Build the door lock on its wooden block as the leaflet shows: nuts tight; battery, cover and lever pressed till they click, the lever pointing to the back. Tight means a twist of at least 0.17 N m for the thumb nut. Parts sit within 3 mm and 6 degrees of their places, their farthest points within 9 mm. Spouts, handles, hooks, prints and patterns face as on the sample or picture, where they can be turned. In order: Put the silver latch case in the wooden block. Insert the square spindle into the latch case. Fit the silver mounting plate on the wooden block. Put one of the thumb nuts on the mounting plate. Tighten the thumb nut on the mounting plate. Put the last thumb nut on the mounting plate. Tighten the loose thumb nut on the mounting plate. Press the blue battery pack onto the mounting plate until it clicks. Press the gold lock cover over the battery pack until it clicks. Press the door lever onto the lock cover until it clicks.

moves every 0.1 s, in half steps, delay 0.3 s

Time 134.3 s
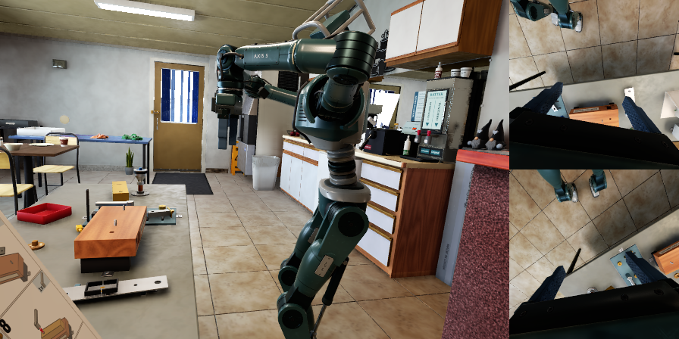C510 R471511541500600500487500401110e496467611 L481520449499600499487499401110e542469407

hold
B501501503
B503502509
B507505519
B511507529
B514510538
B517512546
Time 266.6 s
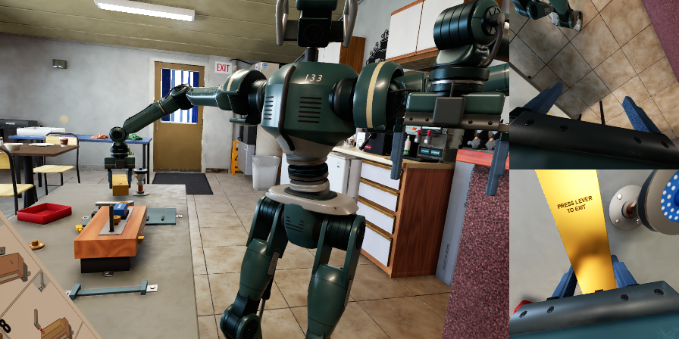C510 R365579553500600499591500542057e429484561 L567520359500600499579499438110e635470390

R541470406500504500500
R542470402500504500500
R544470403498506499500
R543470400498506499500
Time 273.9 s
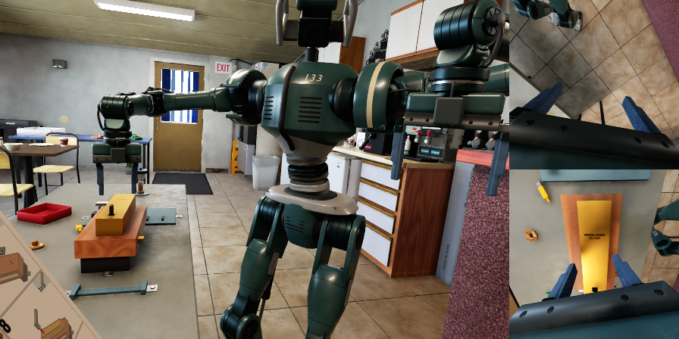C510 R411554445500600500588500548061e410494518 L567520359500600499579499438110e635470390

R468502599500444500500
R469500597501444498500
R470500600503444499500
R471502598500444500500
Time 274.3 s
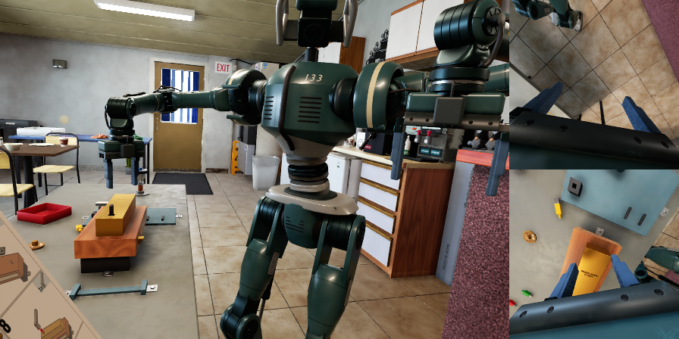C510 R405555466500600500562500578061e415491538 L567520359500600499579499439110e635470390

R468502599500444500500
R468502599500444500500
R471504598501446498500e544480551
R474518588501450498500e537490540
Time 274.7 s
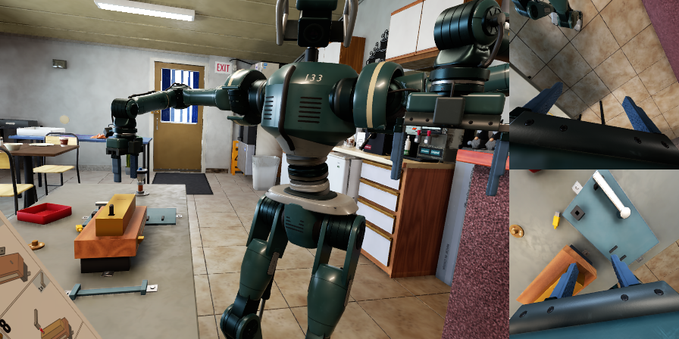C510 R399555488500600500526500597061e424486555 L567520359500600499579499438110e635470390

R476538576500456500500
R481560555500468500500
R492576529502484501500
R497574508502494501500
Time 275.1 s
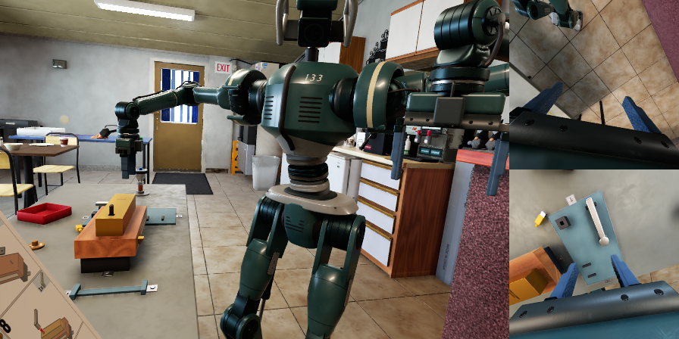C510 R393558508501600500488500599061e433482566 L567520359500600499579499439110e635470390

R500556500
R500532500
R502514501
hold
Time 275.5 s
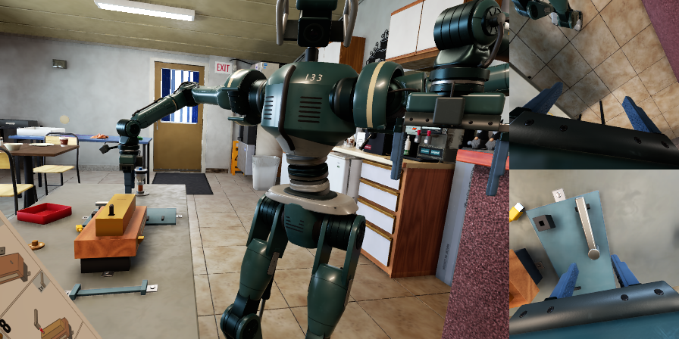C510 R391573513501600501477499597061e433482565 L567520359500600499579499438110e635470390

hold
hold
R496498499500508500500
R492498497500518500500
R489500496499532502500
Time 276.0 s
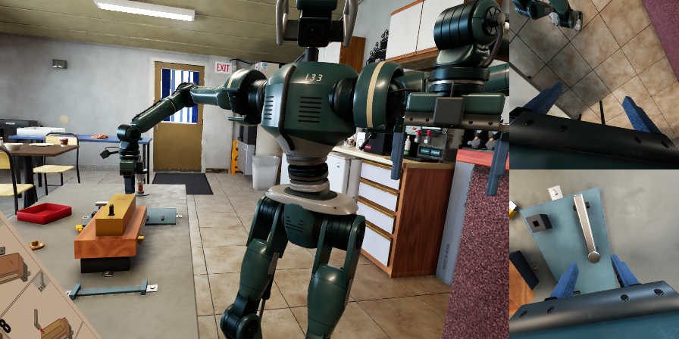C510 R392576513501600501477499597061e431483564 L567520359500600499579499438110e635470390

R486500497499544502500
R480500495500560500500
R477500494500572500500
R475500493499580502500
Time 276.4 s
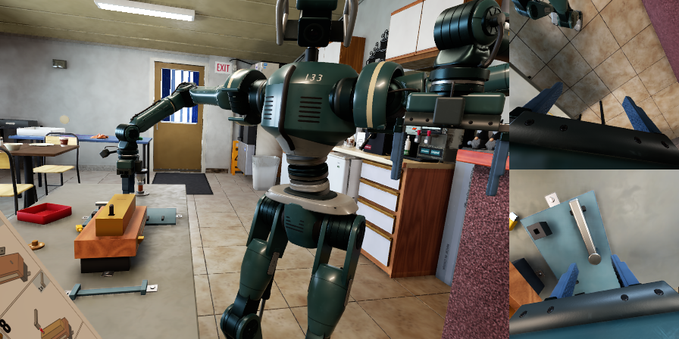C510 R390575513500600501490499599061e431483563 L567520359500600499579499438110e635470390

R473500493499584502500
R473500493500586500500
R472500495500586500500
R473498493499586502500
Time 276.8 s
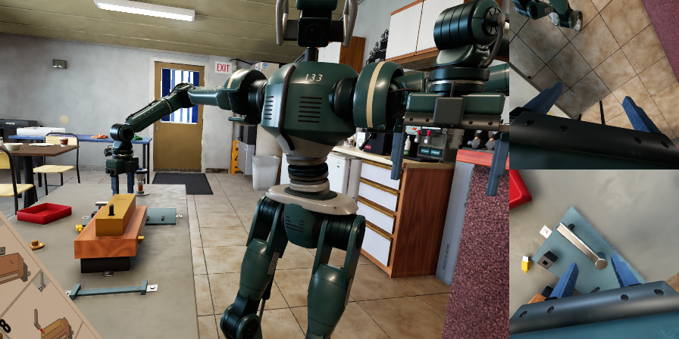C510 R386575512500600500539500592061e429484561 L567520359500600499579499438110e635470390

R473498493499584502500
R473500493500584500500
R473500493500584500500
R472500495500584500500
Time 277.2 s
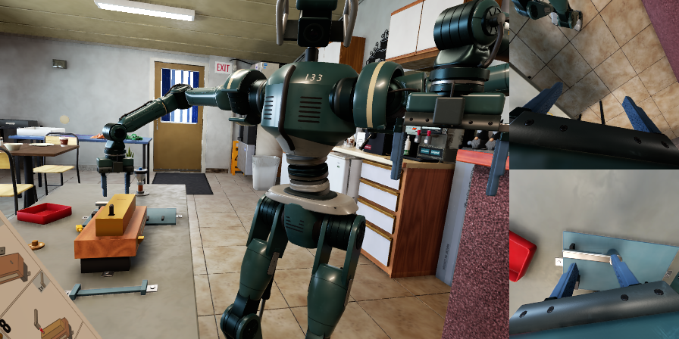C510 R380575510500600500587500550061e426485558 L567520359500600499579499438110e635470390

R472500495500584500500
R473500493498586499500
R474500491498584499500
R473498493500582500500
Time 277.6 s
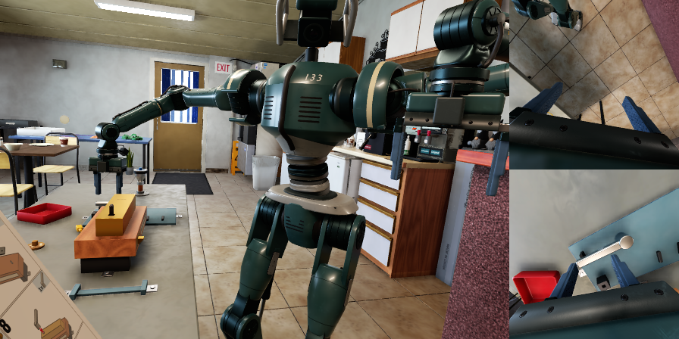C510 R374575509500600499600500490061e424487555 L567520359500600499579499438110e635470390

R475498493500578500500
R478500497500570500500
R480500495500560500500
R484500497500550500500
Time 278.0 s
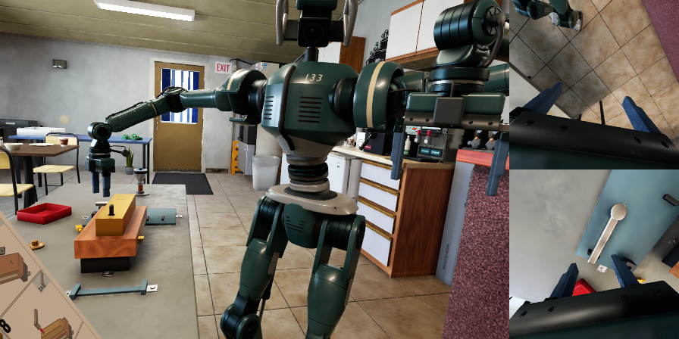C510 R368575507500600498575499434061e421489551 L567520359500600499579499438110e635470390

R489500496500540500500e492498491
R492500497500526500500e494496492
R492498497499516502500
R496500501500508500500
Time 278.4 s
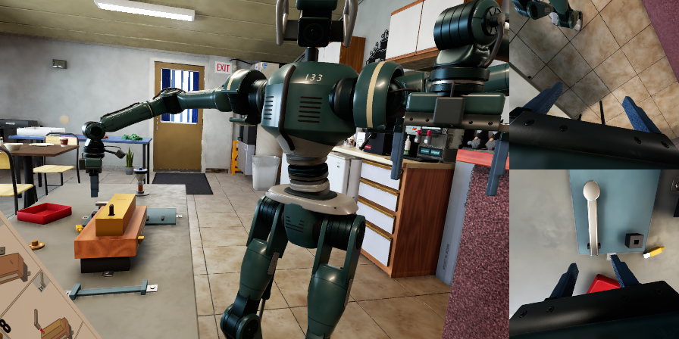C510 R364575507500600498538498407061e420491548 L567520359500600499579499438110e635470390

hold
R500500500500500500500
hold
hold
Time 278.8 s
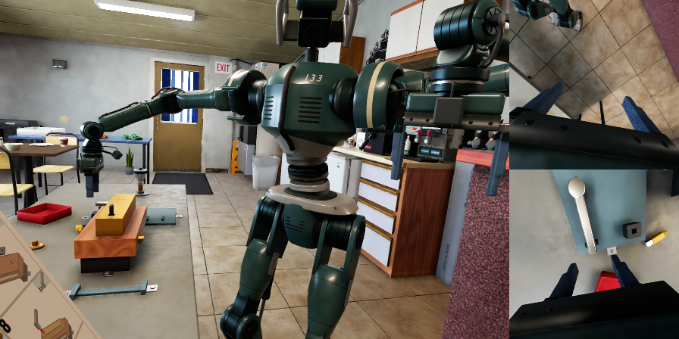C510 R362575506500600498524498403061e419490547 L567520359500600499579499438110e635470390

R520500505
R543500510
R570500518501500498500
R590502522
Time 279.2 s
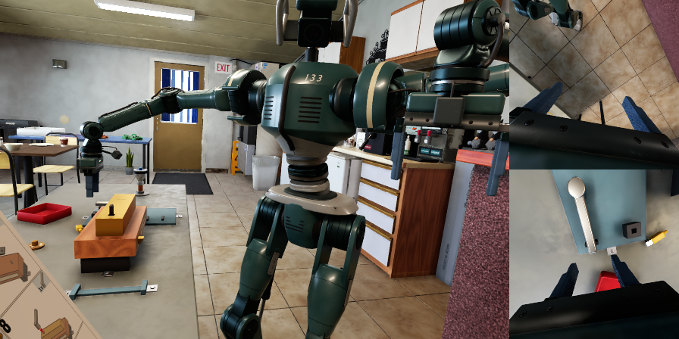C510 R363575506500600498524498403061e419490547 L567520359500600499579499439110e635470390

R593502524501502498500
R588500522503502499500
R566500516
R543502510501500498500
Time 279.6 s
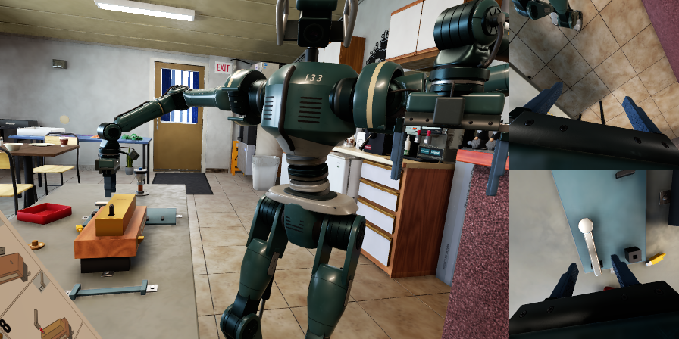C510 R379575510500600499524499403061e425487557 L567520359500600499579499438110e635470390

R521502505
hold
hold
hold
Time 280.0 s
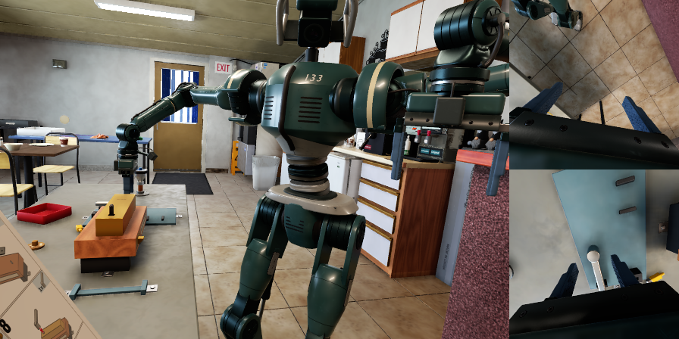C510 R391575513501600500523500403061e431483564 L567520359500600499579499438110e635470390

R499518502501500498482
R499538502501498498500
R500546500
R500542500
R502536501
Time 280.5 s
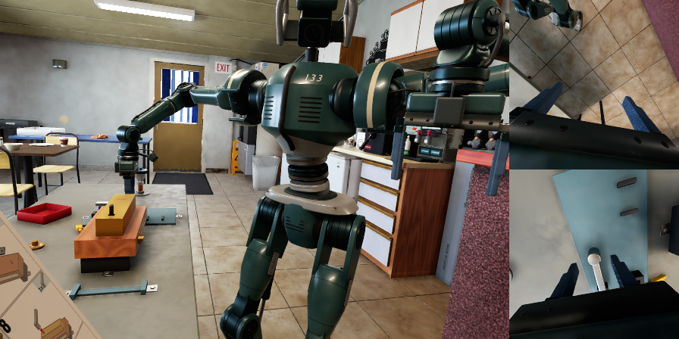C510 R392578513502600500523500403054e431483564 L567520359500600499579499438110e635470390

R500530500
R500520500
hold
hold
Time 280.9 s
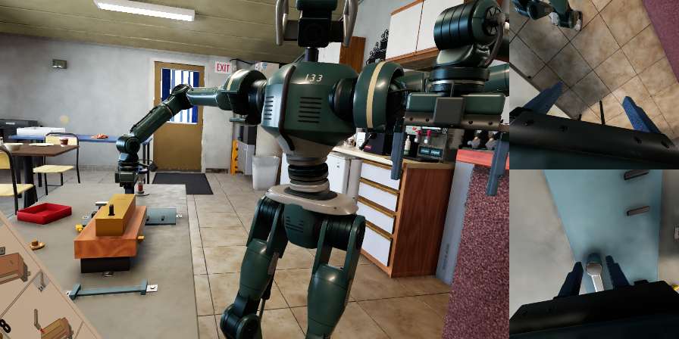C510 R392587513502600500524500403043e428485560 L567520359500600499579499438110e635470390

R500498500500500500460
R500498500500500500460
R500500500500500500463
R500500500
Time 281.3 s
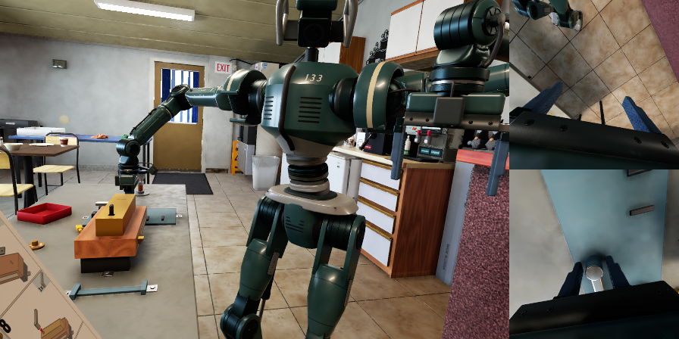C510 R392588513502600500524500403042e427486559 L567520359500600499579499438110e635470390

hold
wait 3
R500480500
R500454500
R498426499
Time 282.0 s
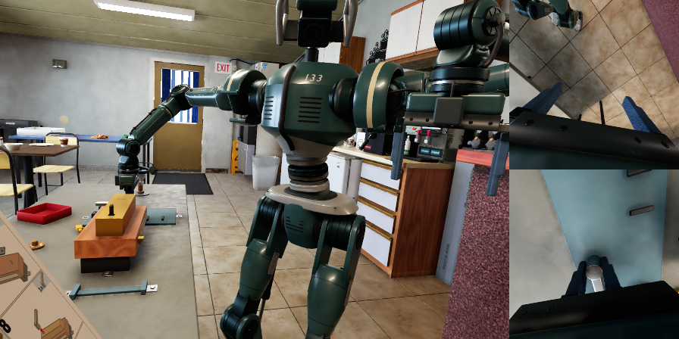C510 R392588513502600500524500403026e427486559 L567520359500600499579499438110e635470390

R501406498
R505398487e526490528
R510404470e519500519
R515424444
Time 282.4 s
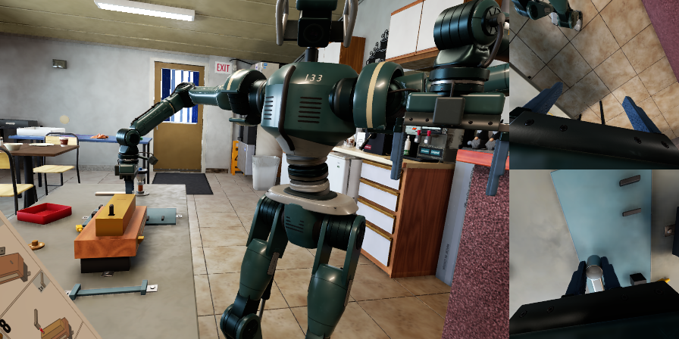C510 R391577513502600500524500403026e430483563 L567520359500600499579499438110e635470390

R523446421
R529466404
R530480400
R531488398
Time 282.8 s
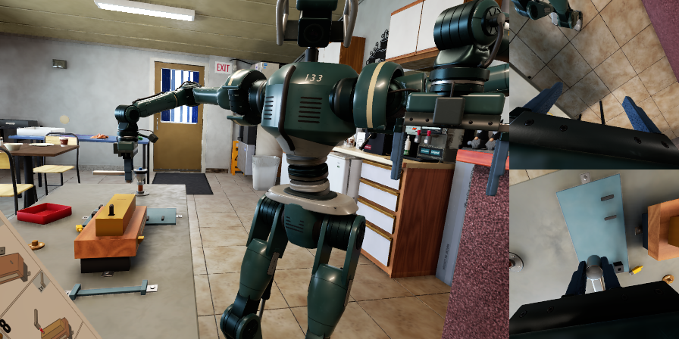C510 R394558505502600500524500403026e433482566 L567520359500600499579499438110e635470390

R531490397
R529490398497500501500
R529488398
R531488398499500502500
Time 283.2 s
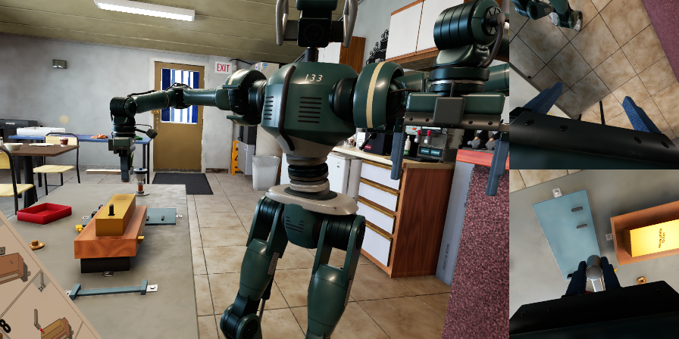C510 R400554483502600501524500403026e424486555 L567520359500600499579499438110e635470390

R531490398e467508411
R531490398e474508404
R531488398e480506404
R530490400497500501500e488508401
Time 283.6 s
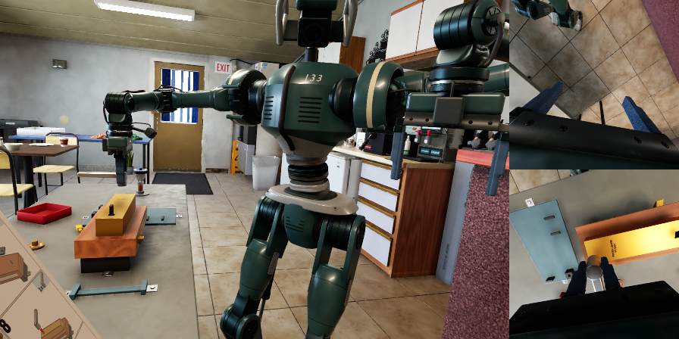C510 R407551461501600500524500403026e415490538 L567520359500600499579499438110e635470390

R530488400
R529490404
R526494412
R519502437
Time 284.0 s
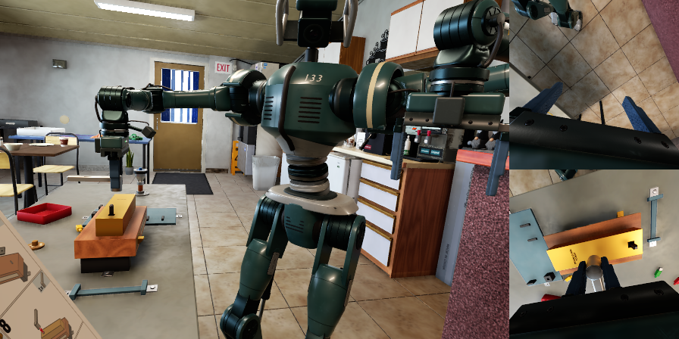C510 R413549439501600500524500403026e410492517 L567520359500600499579499438110e635470390

R512506464499500502500
R505506485
hold
hold
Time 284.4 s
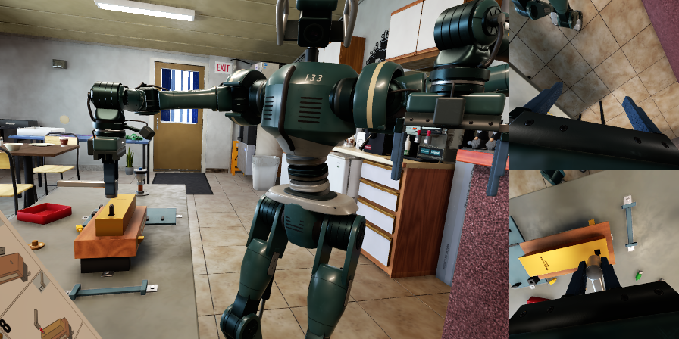C510 R417549423500600500524500403026e411493499 L567520359500600499579499438110e635470390

hold
R502506501
R502512501501502498500
R502514501
R502512501
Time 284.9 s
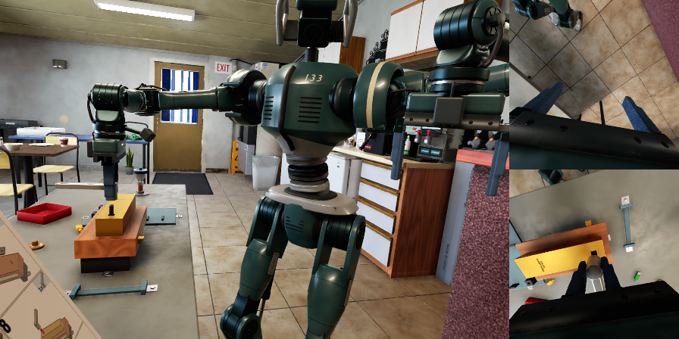C510 R418549422500600499524499403026e411494497 L567520359500600499579499438110e635470390

R502510501
R500512500
R500514500
R500514500
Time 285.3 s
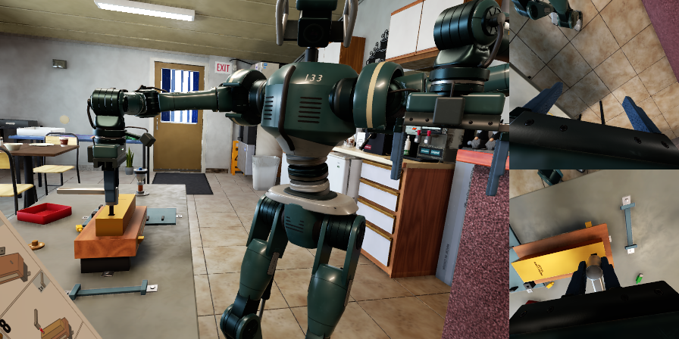C510 R418552422501600500523500403026e411495497 L567520359500600499579499438110e635470390

R500514500
R500514500
R500514500
R500514500
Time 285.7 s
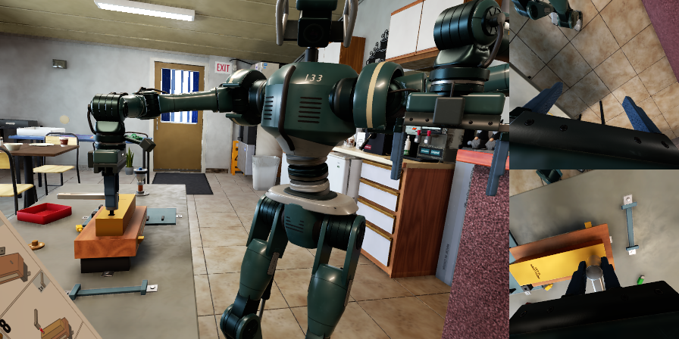C510 R418555422501600500523500403026e411496497 L567520359500600499579499438110e635470390

hold
hold
hold
hold
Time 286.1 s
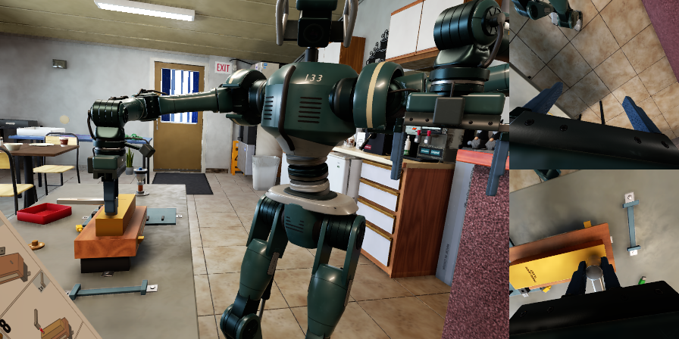C510 R418558422501600500523499403026e412498497 L567520359500600499579499438110e635470390

R502508501
R502514501
R502520501
R502526501
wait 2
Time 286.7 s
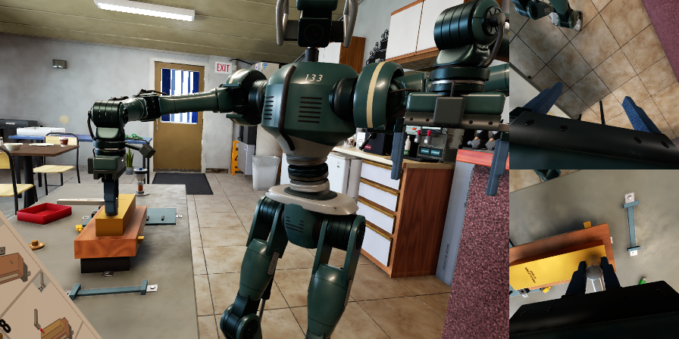C510 R418558422501600499523499403026e412498497 L567520359500600499579499438110e635470390

hold
R504518501
R504510501
R504504501
R504498501
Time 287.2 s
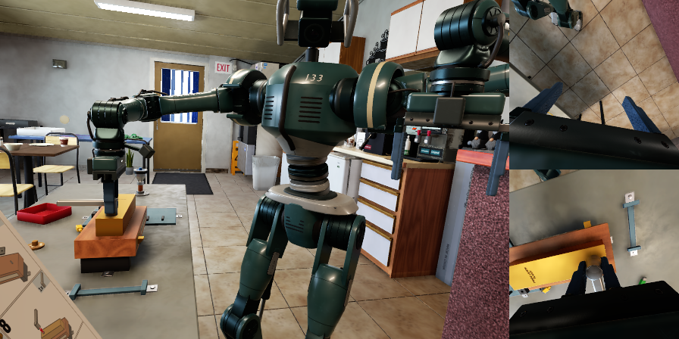C510 R418559422501600500522499403026e412498497 L567520359500600499579499438110e635470390

hold
R504496501
hold
hold
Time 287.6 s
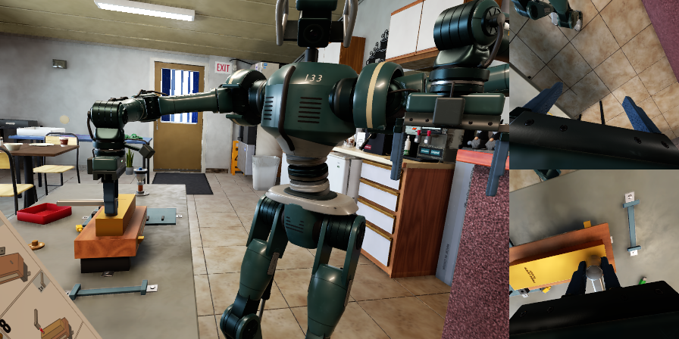C510 R418559422501600500522500403026e412498497 L567520359500600499579499439110e635470390

R500498500500500500500
hold
hold
hold
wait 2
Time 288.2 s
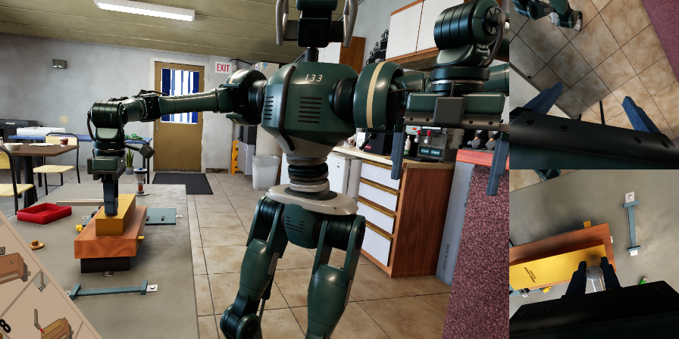C510 R418559422501600500522500403026e412498497 L567520359500600499579499439110e635470390

R500500500
hold
R500500500500500500514
hold
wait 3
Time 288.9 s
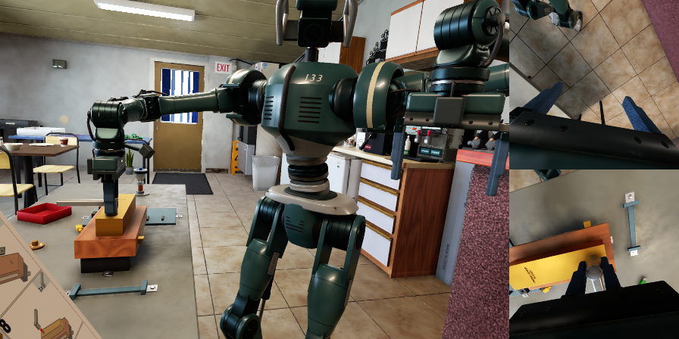C510 R418559422501600500522500403031e412498497 L567520359500600499579499438110e635470390

hold
R500496500
R502480501
R504460501
R502446501
R501440504
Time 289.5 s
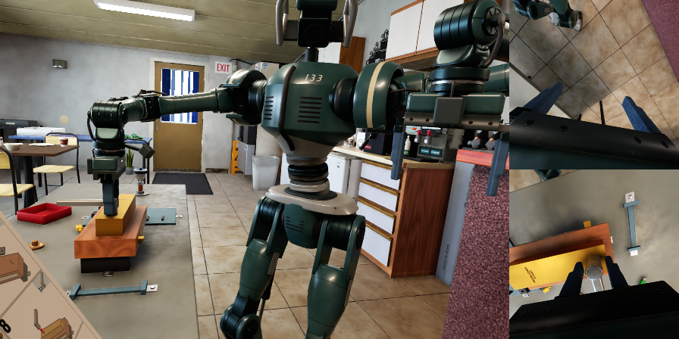C510 R418558422501600500523500403040e412498497 L567520359500600499579499438110e635470390

R501438511
R500438519500500500540
R499436527500500500540
R499436534500500500540
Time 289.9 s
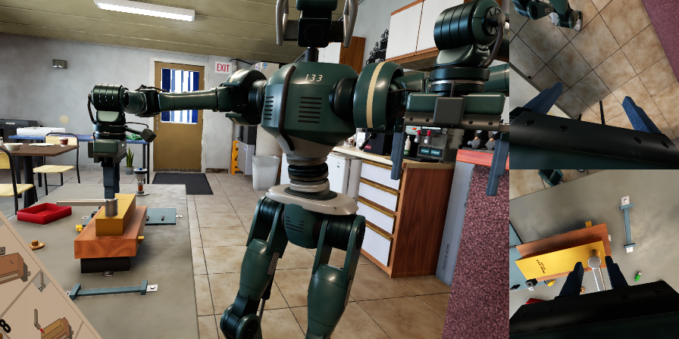C510 R418548422500600500523500403040e411494497 L567520359500600499579499438110e635470390

R500436538501500498540e496470530 Le500500500
R500440536503500499540
R500454530502500501539
R500470519500500500500
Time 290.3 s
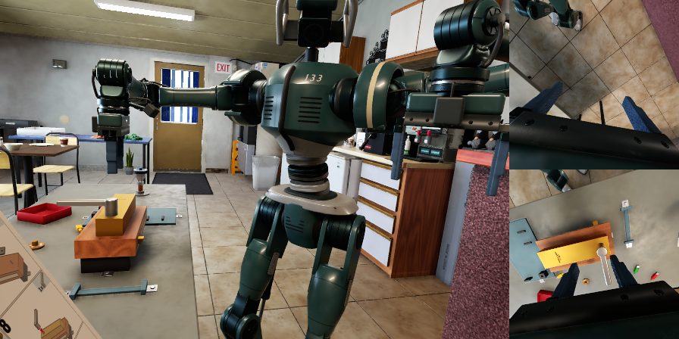C510 R418534428500600499523499403062e410489502 L567520359500600499579499438110e635470390

R499486510
hold
hold
hold
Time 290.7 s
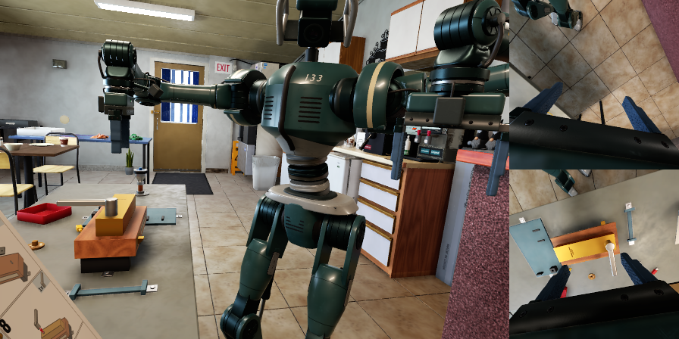C510 R419524434500600500523500403098e409485507 L567520359500600499579499439110e635470390

hold
hold
hold
hold
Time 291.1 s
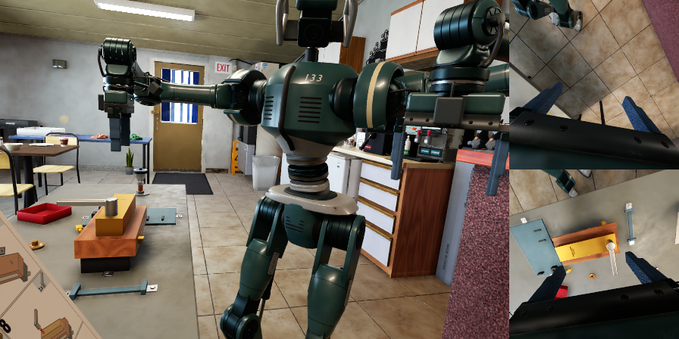C510 R418523435501600500523500403110e409485508 L567520359500600499579499438110e635470390

hold
hold
hold
hold
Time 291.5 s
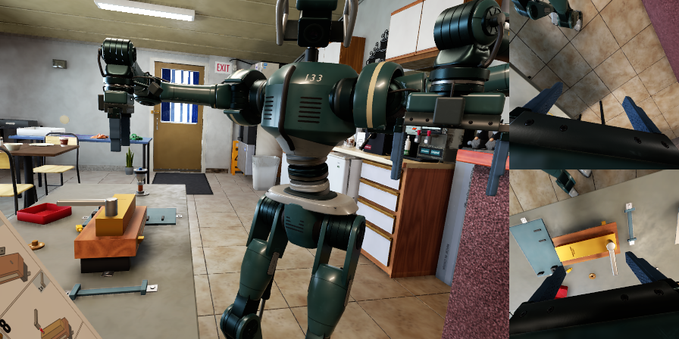C510 R418523435501600500523500403110e409485508 L567520359500600499579499438110e635470390

hold
hold
hold
hold
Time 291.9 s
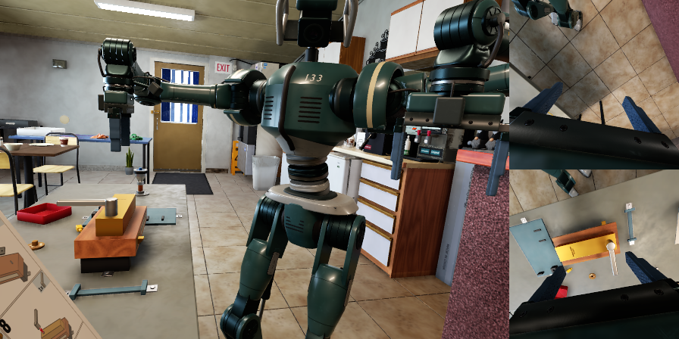C510 R418523435501600500523500403110e409485508 L567520359500600499579499438110e635470390

done
